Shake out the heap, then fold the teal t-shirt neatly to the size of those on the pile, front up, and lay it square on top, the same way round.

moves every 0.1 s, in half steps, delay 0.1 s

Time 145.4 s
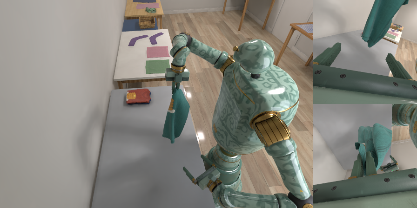C545 R518659428493599485599508506007e535623506 L538720365445509583583499556110e641707313

hold
hold
R499500501
hold
hold
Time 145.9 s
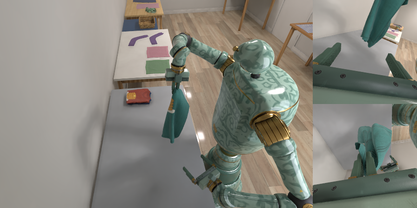C545 R518659428492599485599509506007e535623506 L539720365445509583583499556110e641707313

hold
hold
hold
hold
hold
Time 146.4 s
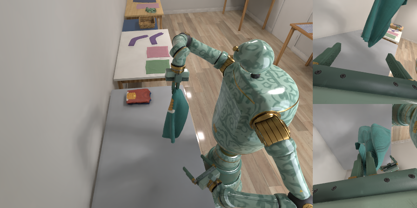C545 R518659428492599485599509506007e535623506 L539720365445509583583500556110e641707313

hold
hold
hold
hold
hold
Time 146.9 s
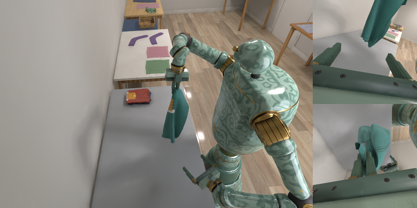C545 R518659428492599485599509506007e535623506 L539720365445509583583500556110e641707313

hold
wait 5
R500500500500506500500 L500502503
R501500499499510499500 L500504506499500501495
R504498499499514499500 L498504510
R504498499499520499500 L498506513499500499496
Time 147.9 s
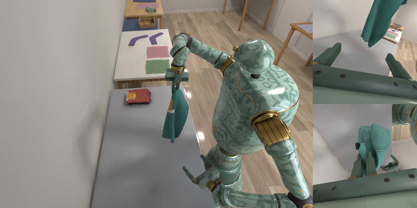C545 R518659428492599485600508501007e534624505 L539721365444509583583500556105e641707314

R503498497499524499500 L500508514
R504500496500524497500 L500508514499500499496
R506500497500524497500 L497510514
R504498499499526499500 L497510514499500499496
R503498497499526499500 L500508514
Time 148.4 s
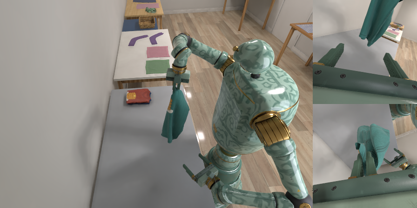C545 R519659427490599486597506476007e534623504 L538723369445510583583500556093e640709315

R503500497499526499500 L500508514497500500496
R503500497499526499500 L498510516
R506498497499524499500 L497508514499500499496
R506498497499524499500 L498508516
R504500499499526499500 L500508514499500499496
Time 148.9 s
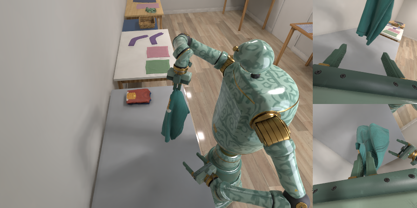C545 R520659427489599488590505456007e534623503 L537726373445512582583500556085e639711316

R503500497500526497500 L498510513497500497500
R504498496500526497500 L497508514497500497496
R506498497499524499500e496506493 L497508514
R504500499499524499500 L500508514497500500496
R504500499499526499500 L500510514
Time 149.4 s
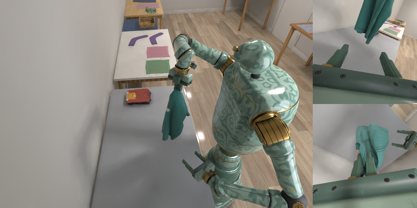C545 R521659426488599490577503436007e533624501 L536728377445514582583500556073e637712317

R506498497499526499500 L498510516499502499496
R504498496499524499500 L498508516
R503500497499524499500 L498508513499500499496
R504500499500526497500 L498510513
R506498497500526497500 L498508516497500500497
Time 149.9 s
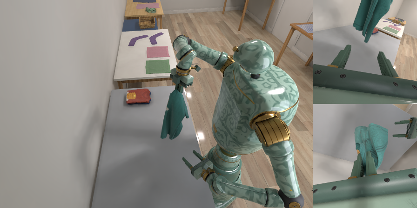C545 R522659425487599492559501419007e532624499 L536731381445516582583500555065e636714318

R504498496499524499500 L497508514
R503498497499522499500 L498508513499500499500
R503500500500518500500 L500506508
R503500500500512500500 L501502507
R503498500500506500500 L501502504e497498494
